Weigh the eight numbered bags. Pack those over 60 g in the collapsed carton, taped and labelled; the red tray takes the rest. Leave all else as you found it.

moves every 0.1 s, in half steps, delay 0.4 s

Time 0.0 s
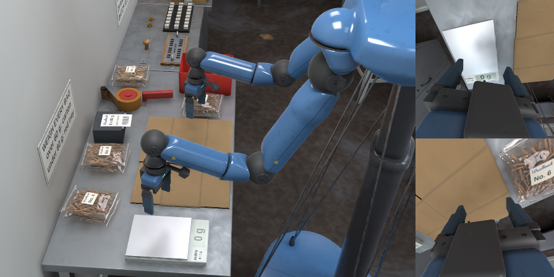C540 R492799653500600500542500591094e570744635 L465789523500600500542500591094e541754524

hold
R517492507494500502500 L507506538504500499500
R544480516488500507500 L516516596511500496500
R563472522482500509500 L520522633516500492500
R568470524480500509500 L524522642516500492500
R566470525480498509500 L524522642516500492500
R564470524479498507500 L521524641518500491500
R546478515487500505500 L514518603515498495500
R519490506494500502500 L507508544
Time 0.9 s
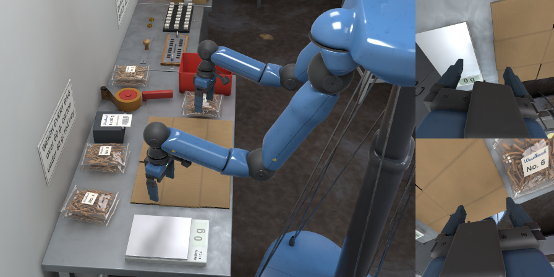C540 R502794656495599490542511590094e578749637 L468793544504600508542491590094e542755528

L501500508
hold
hold
hold
hold
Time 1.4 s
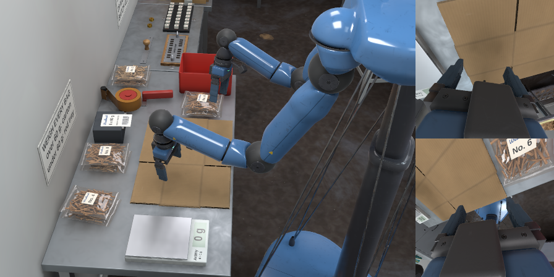C540 R514789661489597478540525588094e589754639 L472797570509598518541480589094e542754536

R501500502
R501500502
hold
hold
B500499502
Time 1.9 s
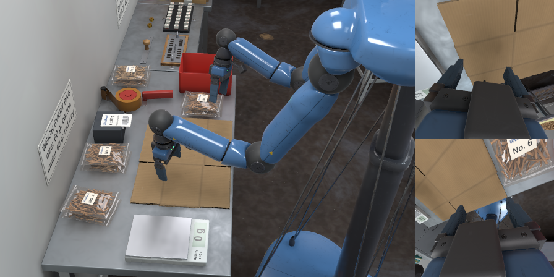C540 R514789660490597478540524588094e589754639 L472797570509598519541479589094e542754536

B502492510
B507479526
B512465543
L501500508 B515455555
B517449563
B518447566
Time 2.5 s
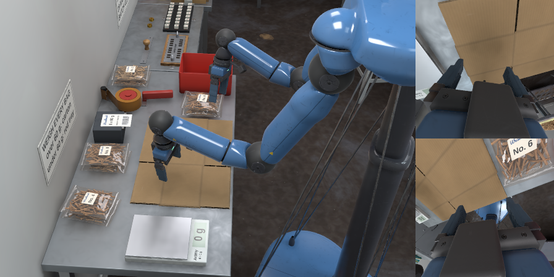C540 R513789660490597478539524589094e588754640 L472797569509598519540479589094e543754536

B518449564
B516455557
B512465546
B508478531
B503491513
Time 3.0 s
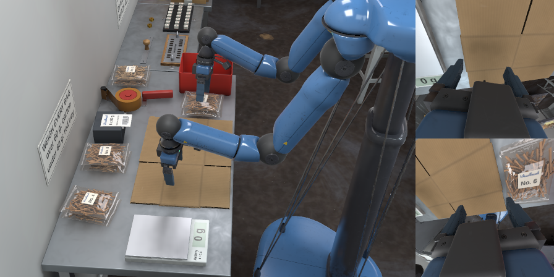C540 R497789663495597476520524595094e575754658 L476797564504598520520479596094e552754546

hold
hold
hold
hold
hold
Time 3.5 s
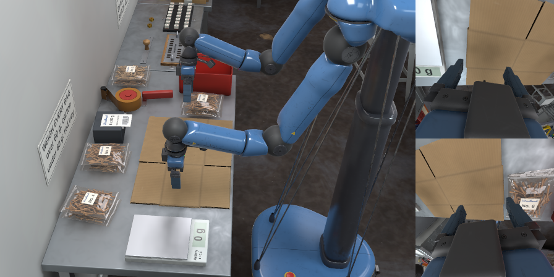C540 R485790661499597475506525597094e563754668 L479797561501598520506480598094e557754554

B500500500
R500508500e500510500 L500508500e500510500
R502522496e500524500 L502524498e500524500
R502536496e500536500 L502538496e500536500
R500540500e500540500 L500540500e500540500
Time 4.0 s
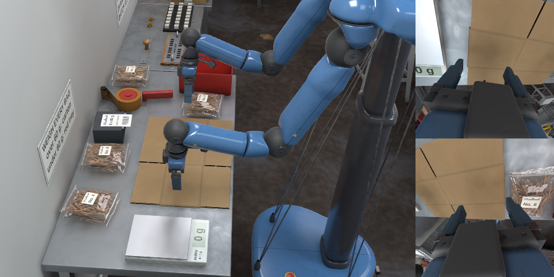C540 R486789660498597476506524597094e563754667 L479797560501598521506479598094e557754554

R500534502e498536500 L500532502e500538500
R500518502e498522500 L500516502e500522500
L500504500
hold
hold
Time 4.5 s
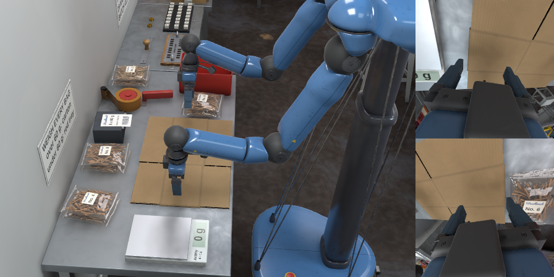C540 R486797660498597476506524597094e563760667 L479805560501598521506479598094e557761554

R500500500
hold
R500522506
R502548512
R504544510
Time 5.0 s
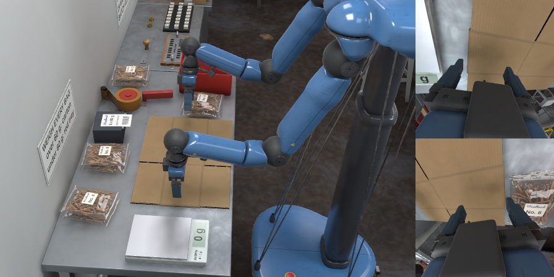C540 R486799660498597476506524597094e563763667 L479807560501598521506479598094e557764554

R504518504
R502502500
R500500500
hold
hold
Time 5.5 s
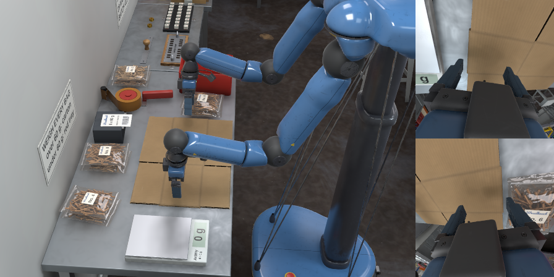C540 R486806662498597476506524597094e565764668 L479807560501598521506479598094e557764554

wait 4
R502498498
hold
R500500498
hold
hold
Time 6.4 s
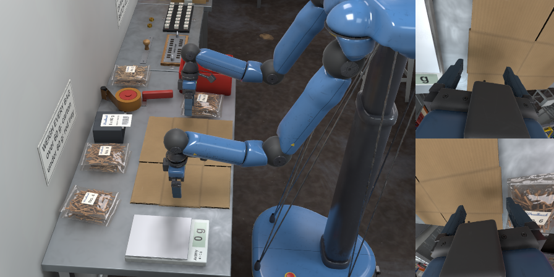C540 R486806662498597476506524597094e565764668 L479807560501598521506479598094e557764554

R500522484502500500500 L504524516
R501544466504500500500 L507548534
R503552460504500500500 L509558540
R501546464504500500500 L507552536
R500530478 L506532522
L502510508
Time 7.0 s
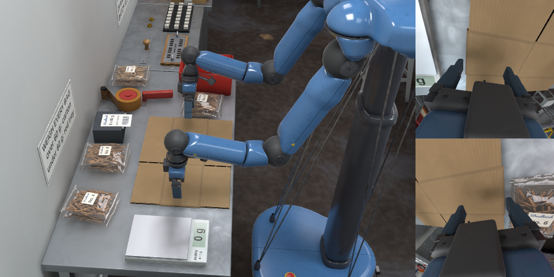C540 R486810659499597477506523597094e565764667 L480810563501598521506479598094e557764554

hold
hold
L500500500
R500502500 L500504498
R500506500 L500506498
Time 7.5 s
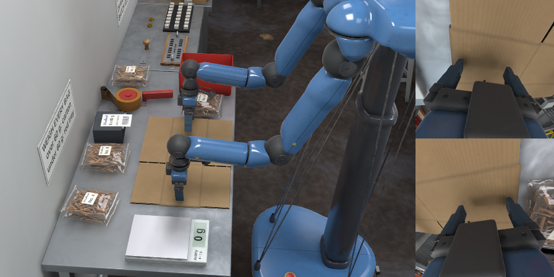C540 R486818653499598479506521598094e567765664 L481820569501598521506479598094e560765556

R500508500 L500508500
R502510500 L500508500
R502510500 L500508500
R500508500 L500508500
R500500500 L500500500
hold
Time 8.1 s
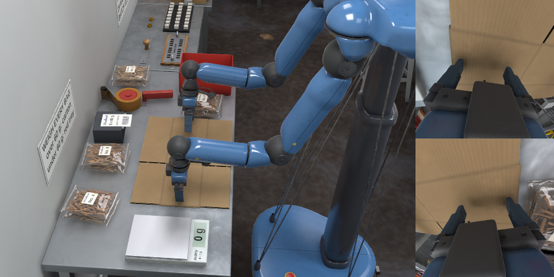C540 R486819653499598479506521598094e567765664 L481821569501598521506479598094e560765556

hold
hold
hold
hold
hold
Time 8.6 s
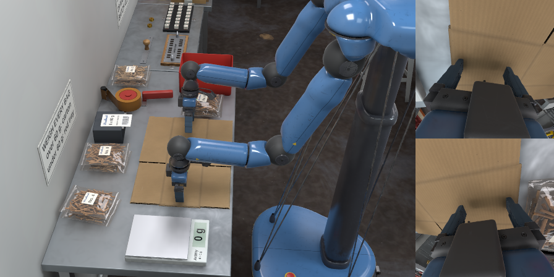C540 R486820653499598479506521598094e567765664 L481821569501598520506480598094e560765556

R500502498 L500502500
R500504496 L500504498
R500504480 L500504482
R499504462 L499504464
R497506452 L497504454
R497500454 L497500456
R499474476 L499480470
R498448506496500500500 L498454484
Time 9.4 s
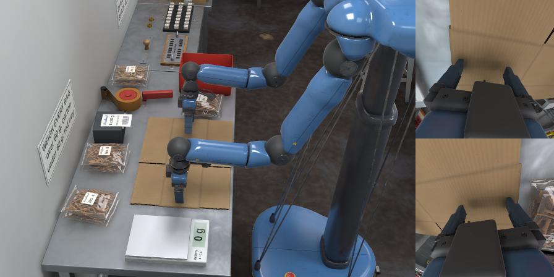C540 R486820651498598480506520598094e567765664 L481821567501598520506480598094e560765556

R501452542494500500500 L498448478
R507474560492500500500 L499460466
R505490542 L499478474
hold
hold
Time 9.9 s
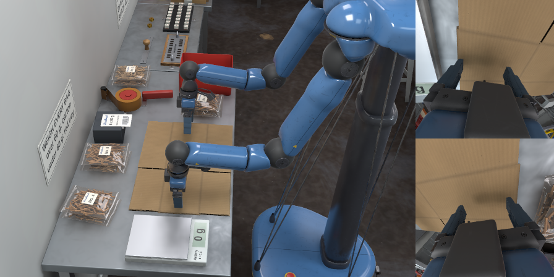C540 R485813646499598479506521598094e566764662 L480815558501598521506479598094e559765553

hold
R500500500
hold
L502498502
R500500502
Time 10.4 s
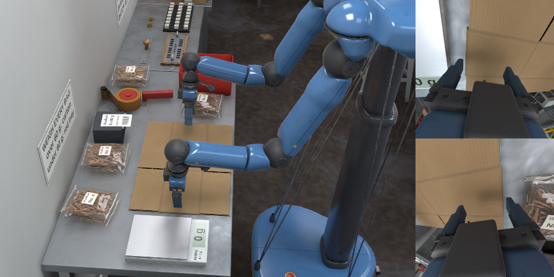C540 R486811653499597476506524597094e566765665 L480811553501598521506479598094e558764552

hold
hold
hold
hold
hold
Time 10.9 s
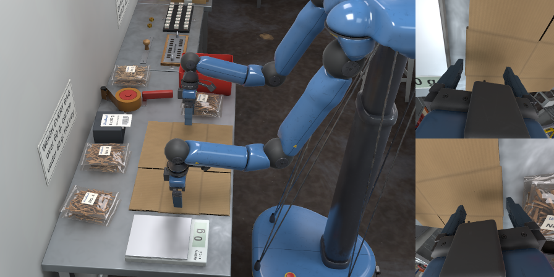C540 R486811654499597476506524597094e566764665 L480811554501598521506479598094e558764552

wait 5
R502534498 L500534498
R502566496 L502566496
R502560496 L502560496
R500536498 L500536498
R500516494 L500516502
R500504490 L502504506
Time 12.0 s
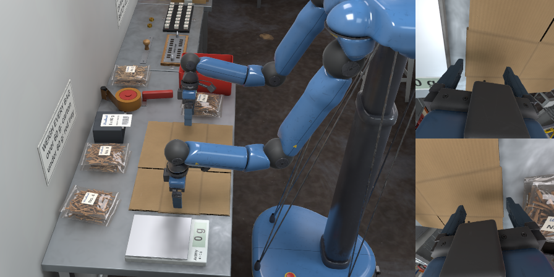C540 R486814653499597476506524597094e566765665 L480814553501598521506479598094e558764552

R500504486 L502502512
R498504484 L500502516
R498504486 L500502516
R500502486 L500502512
R500494484 L500500512506500500500
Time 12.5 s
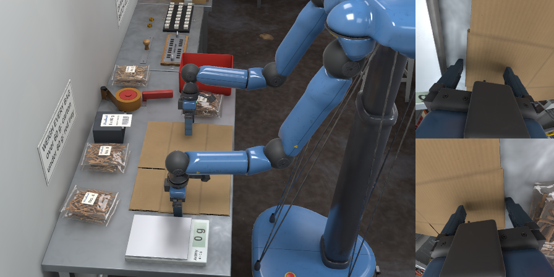C540 R486823652499597476506524597094e567765664 L480823553501598520506480598094e559764552

R498484486 L502498512510500500500
R498474486492498502500 L502496512516500498500
R500466484490500502500 L502492510520500498500
R500456482488500500500 L502490510524502499500
R500450482488498500500 L502488510528502499500
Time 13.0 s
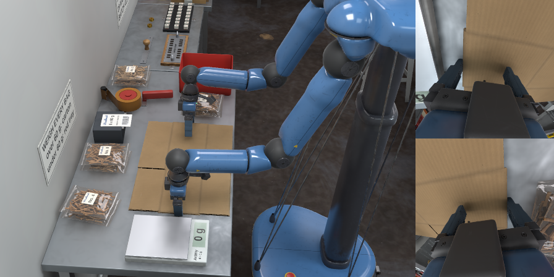C540 R486823651499598478506522597094e567765664 L480823555501598519506481598094e559765552

R500442492486498502500 L502484520536500497500
R500436502484500502500 L503480530542500497500
R500434506486500504500 L505478540546498501500
R502438504488500506500 L503480544546498503500
R502462494490500506500 L503486536532498501500
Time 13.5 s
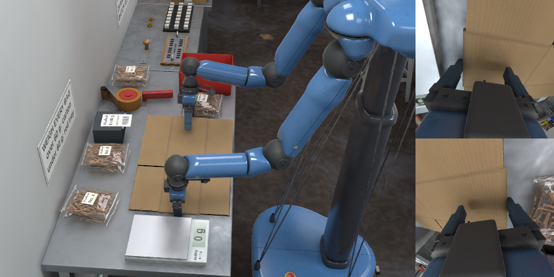C540 R486813650499597474506526596094e566765664 L480821554502595533506467594094e558764549

L503492526518500500500
hold
hold
hold
R502476496498504508500 L500492520522496500500
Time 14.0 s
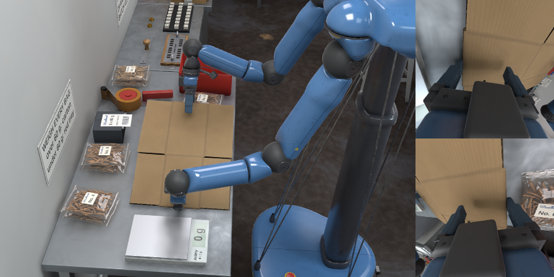C540 R486798654495595468506532595094e566764667 L481817560501580560505440580094e557763546

R502454496498506518500 L501486534538494503500
R500448492498508522500 L505484538544494503500
R500454490500508522500 L505486538546494503500
R500456488500508520500 L501486538546494503500
R500458486500508520500 L501488538544494501500
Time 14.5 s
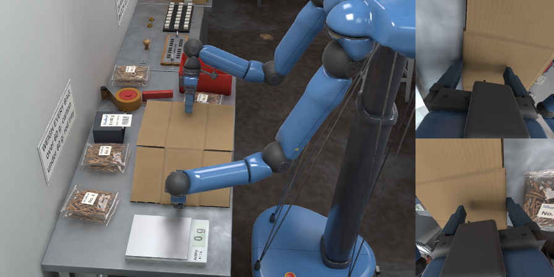C540 R486796653493594467506533594094e567765666 L481817562500575566504434575094e557763545

R500460484500506520500 L503490536542494501500
R502464482500504516500 L503492536538494501500
R500468480500502510500 L503494540532496499500
R498474478 L503496538528498499500
R497480462 L500498514522498498500
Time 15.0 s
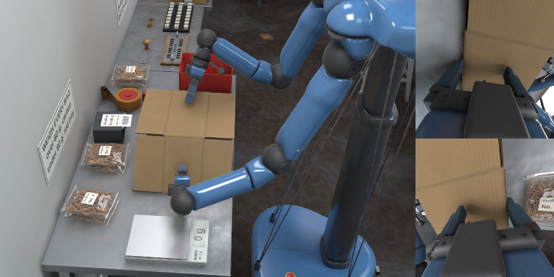C540 R486784651472591469506534594094e574767665 L481813571495545589503411545094e556762543

R497484446492500500500 L498494492516498500500
R497484456462498501500 L498474488520496500500
R499480476432498503500 L500458494522494500500
R502482502424498500500 L502460500516494500500
R504486516428494500500 L502470504508494500500
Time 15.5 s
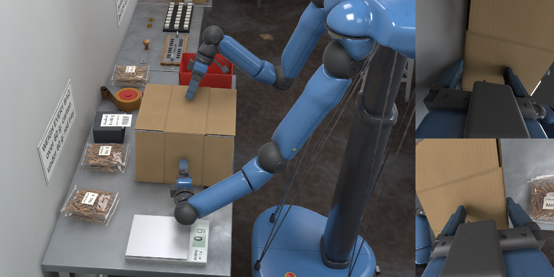C540 R486776645464589471506533594094e574767663 L482812577492519598501402520094e552760542

R504490520432494501500 L500476504504496500500
R502494518434494501500 L500480500504496500500
R500502516434494501500 L500488500
R500508518432494503500 L500496502
R502512522430494504500 L500496506
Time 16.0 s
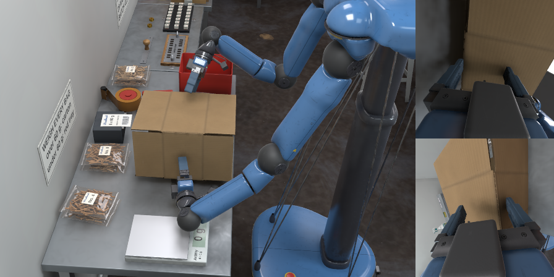C540 R486772641465562430504576565094e578768669 L482804575487504599500400504094e553761541

R504518522436494505500 L502498508
R502536514460494503500
R500554500 L500500504
R500564494
R500568492502498498500 L500496502
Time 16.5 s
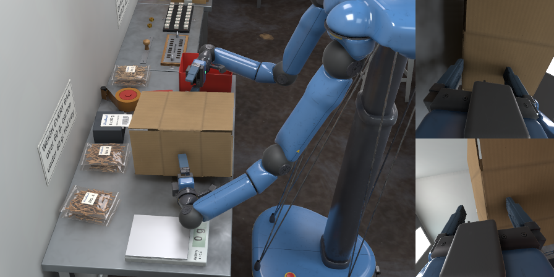C540 R486773648470507405500600507094e578768673 L482801576485502599500400502094e556762542

R500562490512498498500 L498472494502500500500
R500552486522498498500 L498450490504500500500
R498528486516498498500 L500460500
R500508488 L502484510
R500500492504500500500 L502498512
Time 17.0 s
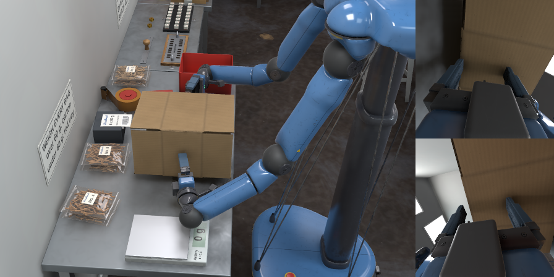C540 R486787650472489404499599489093e571766677 L482801576485502599500400502094e557762542

hold
L502500510502500498500
hold
hold
R494462492500500486500 L494464510500500486500
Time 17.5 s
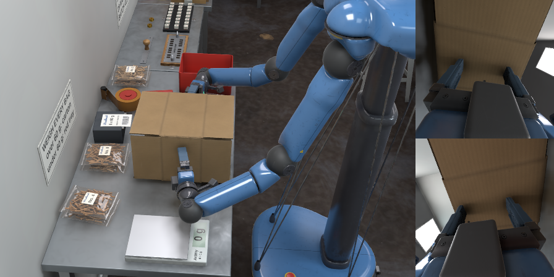C540 R486794648473499404500600499094e571765676 L481794575485501599500400501094e560764543

R486424492499500470500 L486426510499500470500
R478408492497498458500 L480412510497500456500
R474412493497498448500 L474416509497500446500
R468424493497500440500 L470428511497500440500
R464440493495500436500 L466442511497500436500
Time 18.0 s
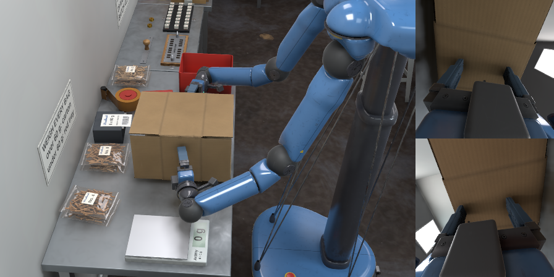C540 R485791648473501404504600500094e572766676 L481791575485501599496400500094e561764544

R466456493495500434500 L466458509495500434500
R468470493495500434500 L468472509495500434500
R470490493495500434500 L472492509497500432500
R472506493495500434500 L474510509497500432500
R474518493495500434500 L474524509495500434500
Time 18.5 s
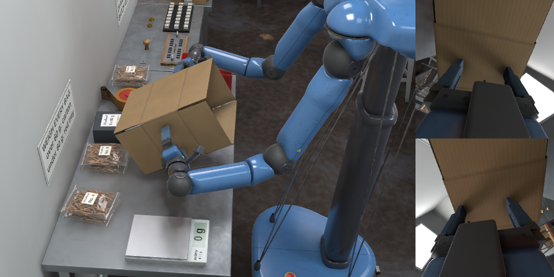C540 R478771649476511403552585497094e567764677 L474770576488511599448415503094e556763544

R476528493495500434500 L476532509495500434500
R482538492497500438500 L482540510495500438500
R488542492497500448500 L488544510497500448500
R494536492499500468500 L494538510497498468500
R498526492500500486500 L500528508498498488500
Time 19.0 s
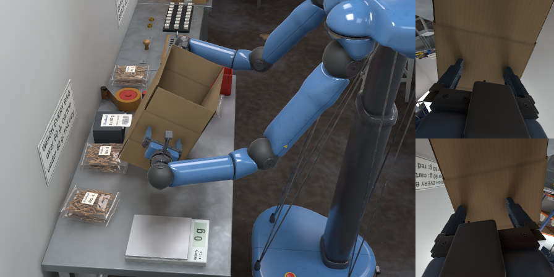C540 R470770649486519403592538494094e554756680 L466769576498519598408462506094e543755541

R500514490 L502516508
L502506508498500500500
hold
R500498492
R506498490
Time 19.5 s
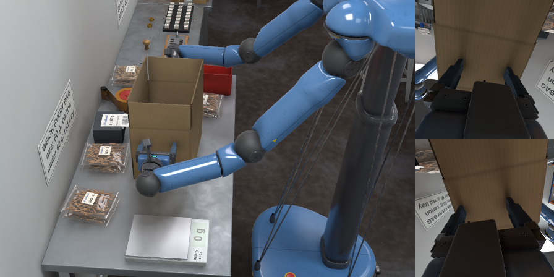C540 R467780649494520402600500494094e545749682 L463779577506520598400500506094e534747540

R536498487 L504502510
R570498482 L508500514
R599498474 L504500520
R611496466 L497500526
R605498460 L493502534
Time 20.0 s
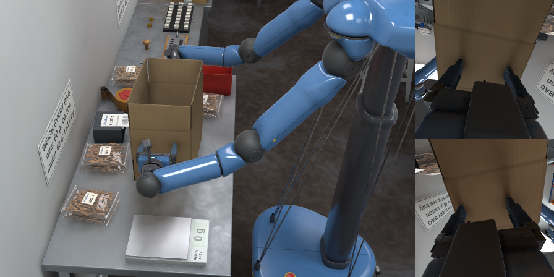C540 R468780649494520402600500494094e545750682 L463780576506521598400500506094e534747540

R589498460 L493502536
R567498465 L495502532
R545498473 L497502526
R522496482 L500502518
R502496492 L504502510
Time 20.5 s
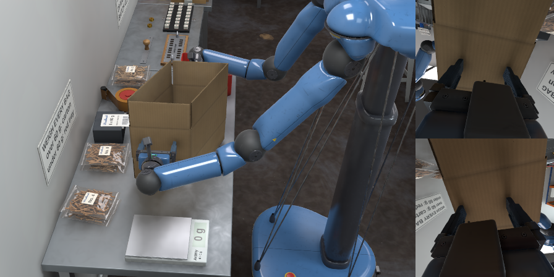C540 R492780644494521402600500494094e571766675 L462780580506521598400500506094e534747541

R472498507 L506502496
R444498521 L506502484
R419496526 L506500478
R403498528 L508500478
R389498526 L512502482
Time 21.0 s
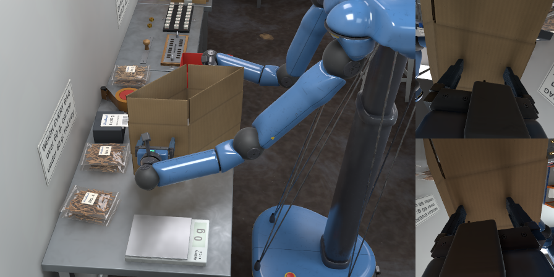C540 R503780639494521402600500494094e582769671 L461780584506521598400500506094e533747543

R386496520 L516502488
R396496510 L520502494
R414496502 L520500500
R450498495 L514500506
R482498494 L508500508
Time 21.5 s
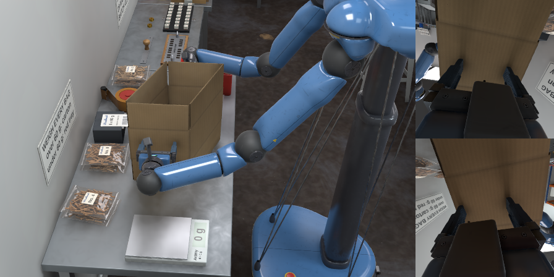C540 R481781647495520402600500495094e559760678 L463780578505521598400500505094e535748541

hold
hold
hold
R498502492 L502504508
R498508490 L502508508
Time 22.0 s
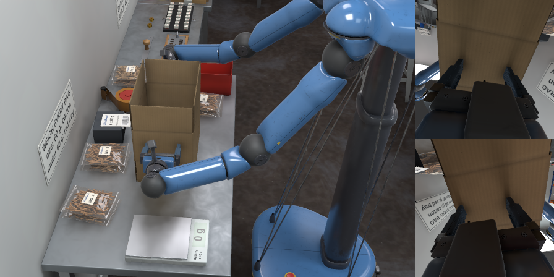C540 R463780649495520402600500495094e539744684 L466780576505521598400500505094e538751540

R498510490 L500512508
R500508492 L500512508
R500510492 L502512510
R500498500500500500500 L500498502500500500500
R498496502
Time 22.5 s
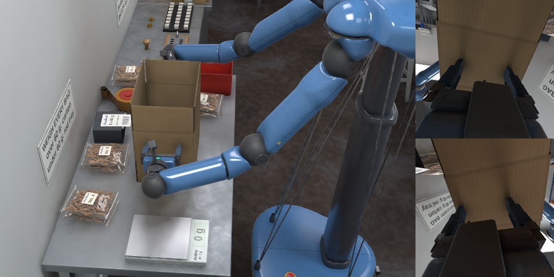C540 R463781649494520402600500494094e539744684 L466781576506521598400500506094e538751540

hold
hold
hold
hold
R502500510 L500500488
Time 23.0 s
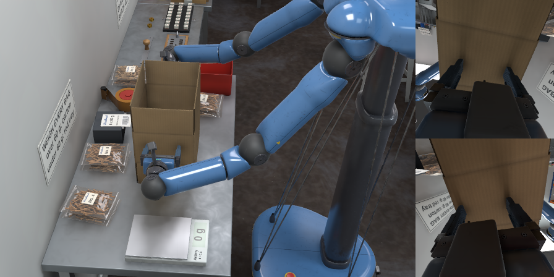C540 R463781649494520402600500494094e539743684 L466781576506521598400500506094e538750540

R502500522 L500500478
R501498526502500500500 L499500474
R503498526 L497500474496502506500
R507496526 L487500472483512532500
R509492526 L479500468469522559500
R511492526 L479498466458526573500
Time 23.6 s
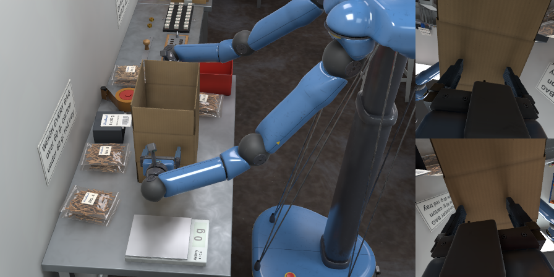C540 R463781652494520402600500494094e538742685 L466781574506521598400500506094e537749539

R513492526 L487498466456524573500
R513492526 L497492464452522571500
R515492524 L505488462450520569500
R513492524 L513482460447520567500
R513492526 L517478458443520563500
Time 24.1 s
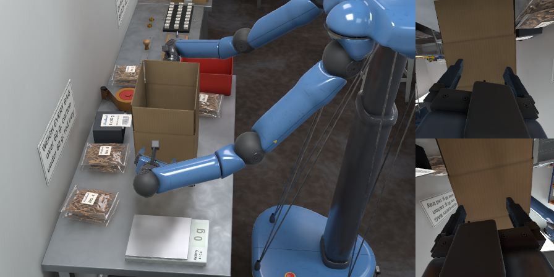C540 R465780659494521402600500494094e539742688 L462782565506543590409466523094e534746537

R513490526 L523472456439520559500
R513492526 L527466455435522555500
R513492526 L529462455431528547500
R511492524 L523458456429532538500
R511492524 L505458462429538530500
